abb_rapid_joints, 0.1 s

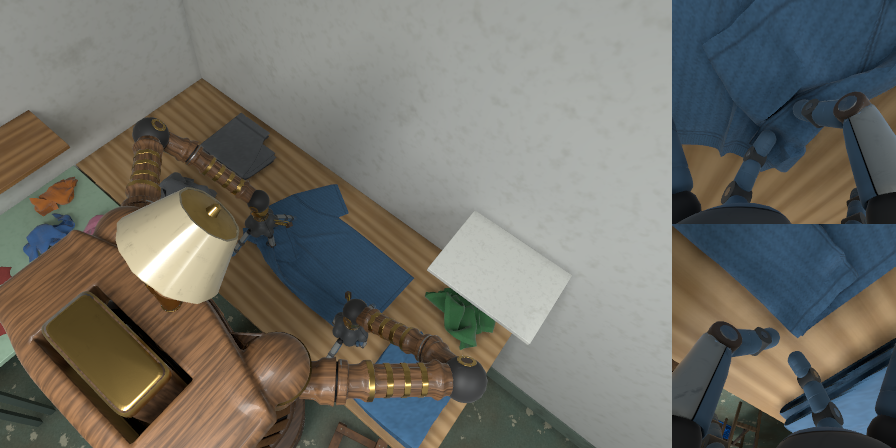R joints 54 91 -135 133 -124 58 -1, 414 -246 862, 0 0 -100, 0 -100 0, 22, tips 0 -21 179, 146 0 157, 0 21 179, -146 0 158. L joints 53 88 -131 116 -113 54 -34, 523 280 829, 0 0 -100, -26 -96 0, 36, tips 0 28 179, 146 0 157, 0 -28 179, -146 0 157. Torso joints 431. Base. Camera -34 -431 2520, 41 27 -87, 63 -77 6
T_ROB_R: MoveAbsJ [53.6,90.6,-135.2,132.9,-124.2,58.3,-0.7], vmax, fine, tool0;
T_ROB_R: g_MoveTo 21.5;
T_ROB_R: Set_thumb [0.0,-20.5,178.6];
T_ROB_R: Set_index [145.8,0.0,157.4];
T_ROB_R: Set_middle [-0.3,20.6,178.7];
T_ROB_R: Set_ring [-145.9,0.0,157.7];
T_ROB_L: MoveAbsJ [52.8,88.0,-131.2,115.5,-113.0,54.4,-34.3], vmax, fine, tool0;
T_ROB_L: g_MoveTo 36.0;
T_ROB_L: Set_thumb [0.0,27.8,178.7];
T_ROB_L: Set_index [145.8,0.0,157.5];
T_ROB_L: Set_middle [-0.2,-27.7,179.1];
T_ROB_L: Set_ring [-146.1,0.0,157.5];
Set_torso [430.5];
Set_base [0.0,0.0,0.0];

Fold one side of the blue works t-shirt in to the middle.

T_ROB_R: g_MoveTo 21.9;
T_ROB_R: Set_thumb [0.0,-20.6,178.6];
T_ROB_R: Set_index [146.1,0.0,157.1];
T_ROB_R: Set_middle [-0.3,21.0,178.8];
T_ROB_R: Set_ring [-146.0,0.0,157.8];
T_ROB_L: MoveAbsJ [53.0,88.1,-131.2,115.7,-113.2,54.3,-34.3], vmax, fine, tool0;
T_ROB_L: g_MoveTo 36.1;
T_ROB_L: Set_thumb [0.0,27.8,179.0];
T_ROB_L: Set_middle [-0.1,-27.3,178.5];
T_ROB_L: Set_ring [-146.9,0.0,156.8];
Set_base [0.0,0.1,0.0];
